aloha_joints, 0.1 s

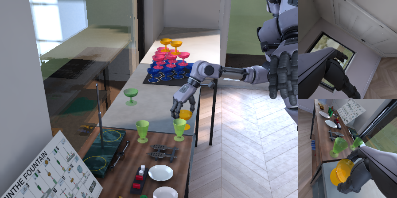R joints -8 -2 109 15 -68 -27, 420 -218 65, 0 0 -100, 91 43 0, 68, tips 15 5 124, 24 88 125, 5 89 126, -11 40 66, -27 38 60. L joints 20 19 138 -39 -109 8, 387 465 476, 10 57 -81, -68 -56 -48, 96, tips 15 12 123, 26 -105 124, 5 -106 125, -16 -106 122, -40 -102 103. Torso joints 740. Base. Camera 750 1012 762, -12 -89 -44, -99 14 -1
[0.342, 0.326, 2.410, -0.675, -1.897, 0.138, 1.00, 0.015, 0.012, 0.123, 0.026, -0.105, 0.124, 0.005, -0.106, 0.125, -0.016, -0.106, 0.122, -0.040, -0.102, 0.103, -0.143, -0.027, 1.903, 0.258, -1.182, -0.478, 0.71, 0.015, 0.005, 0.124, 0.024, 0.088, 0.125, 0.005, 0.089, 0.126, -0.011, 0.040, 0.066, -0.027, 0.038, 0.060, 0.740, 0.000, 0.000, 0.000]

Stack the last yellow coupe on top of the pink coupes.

[0.342, 0.326, 2.411, -0.675, -1.897, 0.138, 1.00, 0.015, 0.012, 0.123, 0.026, -0.105, 0.124, 0.005, -0.106, 0.125, -0.016, -0.106, 0.122, -0.040, -0.102, 0.103, -0.143, -0.027, 1.903, 0.258, -1.182, -0.477, 0.53, 0.016, 0.022, 0.123, 0.023, 0.080, 0.125, 0.005, 0.083, 0.124, -0.011, 0.040, 0.063, -0.027, 0.038, 0.057, 0.740, 0.000, 0.000, 0.000]
